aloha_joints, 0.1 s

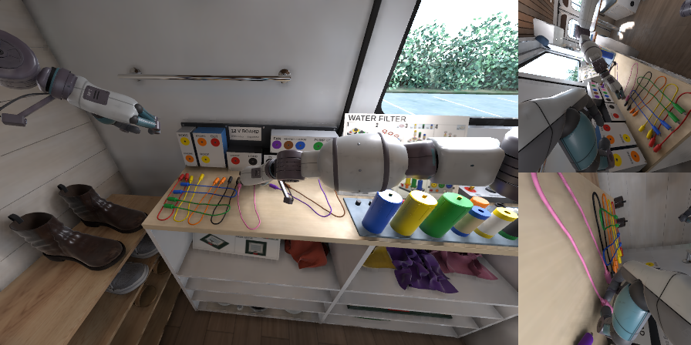R joints 128 38 -108 107 39 -30 -1, 829 17 11, 73 -4 -68, 4 100 -1, 0, tips 24 43 133, 28 72 134, 9 55 80. L joints 129 74 -77 106 116 -57 -79, 757 336 254, 65 -6 -76, 8 100 0, 14, tips 24 -34 133, 26 -83 135, 9 -54 93. Torso joints 288. Base. Head 0 35. Camera 264 0 454, 81 0 -58, 0 -100 0
[2.256, 1.289, -1.338, 1.844, 2.024, -0.991, -1.386, 0.12, 0.024, -0.034, 0.133, 0.026, -0.083, 0.135, 0.009, -0.054, 0.093, 2.243, 0.657, -1.880, 1.873, 0.673, -0.516, -0.016, 0.00, 0.024, 0.043, 0.133, 0.028, 0.072, 0.134, 0.009, 0.055, 0.080, 0.288, 0.000, 0.000, 0.000, -0.002, 0.619]

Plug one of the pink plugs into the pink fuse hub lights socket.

[2.257, 1.289, -1.338, 1.845, 2.024, -0.991, -1.385, 0.12, 0.024, -0.034, 0.133, 0.026, -0.083, 0.135, 0.009, -0.054, 0.093, 2.273, 0.659, -1.882, 1.880, 0.708, -0.521, -0.029, 0.00, 0.026, 0.058, 0.126, 0.030, 0.059, 0.128, 0.009, 0.056, 0.079, 0.288, 0.000, 0.000, 0.000, -0.001, 0.620]
